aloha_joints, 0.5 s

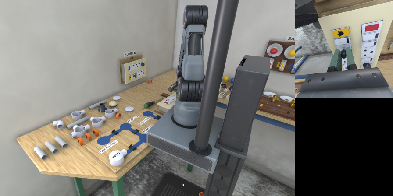R joints 60 12 146 -1 22 38, 193 -227 105, 0 0 -100, 99 -13 0, 16. Torso joints 577. Base. Camera -163 720 626, 48 -75 -46, -84 -54 0
[1.039, 0.207, 2.540, -0.011, 0.391, 0.669, 0.17, 0.577, 0.000, 0.000, 0.000]

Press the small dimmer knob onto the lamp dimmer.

[1.040, 0.266, 2.539, -0.013, 0.334, 0.670, 0.08, 0.577, 0.000, 0.000, 0.000]
